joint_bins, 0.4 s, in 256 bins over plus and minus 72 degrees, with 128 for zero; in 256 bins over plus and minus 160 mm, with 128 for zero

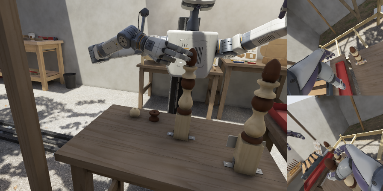R joints 72 60 -57 108 114 -37 52, 550 -109 1058, -16 94 -31, 99 16 0, 75, tips 15 4 125, 23 93 126, 6 94 125, -10 40 66, -21 39 59. L joints 122 35 -78 78 84 -98 42, 588 194 1197, 0 0 -100, -100 0 0, 96, tips 15 12 123, 21 -106 124, 4 -106 125, -13 -107 122, -28 -104 102. Torso joints 549. Base. Camera 1185 -204 1131, -93 -6 -35, -8 100 4

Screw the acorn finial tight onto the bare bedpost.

141 117 125 115 129 101 111 132 128 135 128 128 119 128 128 119 128 128 128 128 128 128 128 128 128 128 128 128 128 128 255 128 128 128 128 128 128 128 128 128 128 128 128 128 128 128 128 128 128 128
